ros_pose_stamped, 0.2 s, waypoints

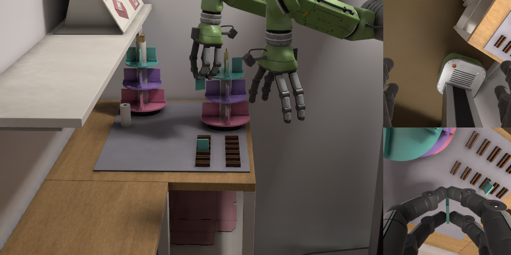R 536 -79 200, 14 5 -99, -32 95 0, 0, tips 18 -6 146, 18 7 147, -18 9 147, -18 -8 147. L 430 301 232, 0 0 -100, 30 -95 0, 126, tips 18 74 147, 18 -74 147, -18 -74 147, -18 74 147. Base. Camera 823 1598 721, -14 -92 -37, -99 15 -1
right_pose: {position: {x: 0.5361, y: -0.0786, z: 0.2002}, orientation: {x: -0.164, y: 0.984, z: 0.013, w: 0.073}}
right_gripper: {position: 0.0000}
right_thumb: {thumb_x: 0.0184, thumb_y: -0.0060, thumb_z: 0.1462}
right_index: {index_x: 0.0184, index_y: 0.0066, index_z: 0.1465}
right_middle: {middle_x: -0.0184, middle_y: 0.0087, middle_z: 0.1467}
right_ring: {ring_x: -0.0184, ring_y: -0.0076, ring_z: 0.1469}
left_pose: {position: {x: 0.4304, y: 0.3010, z: 0.2318}, orientation: {x: 0.988, y: 0.152, z: -0.001, w: 0.002}}
left_gripper: {position: 0.1261}
left_thumb: {thumb_x: 0.0184, thumb_y: 0.0740, thumb_z: 0.1466}
left_index: {index_x: 0.0184, index_y: -0.0741, index_z: 0.1465}
left_middle: {middle_x: -0.0184, middle_y: -0.0741, middle_z: 0.1465}
left_ring: {ring_x: -0.0184, ring_y: 0.0741, ring_z: 0.1465}
base: {forward: 0.0000, left: 0.0000, turn_left: 0.000}

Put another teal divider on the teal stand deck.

right_pose: {position: {x: 0.5266, y: -0.1369, z: 0.2332}, orientation: {x: -0.307, y: 0.949, z: 0.019, w: 0.069}}
right_thumb: {thumb_x: 0.0184, thumb_y: -0.0030, thumb_z: 0.1447}
right_index: {index_x: 0.0184, index_y: 0.0025, index_z: 0.1447}
right_middle: {middle_x: -0.0184, middle_y: 0.0033, middle_z: 0.1444}
right_ring: {ring_x: -0.0184, ring_y: -0.0021, ring_z: 0.1445}
left_pose: {position: {x: 0.4306, y: 0.3011, z: 0.2317}, orientation: {x: 0.988, y: 0.152, z: -0.001, w: 0.001}}
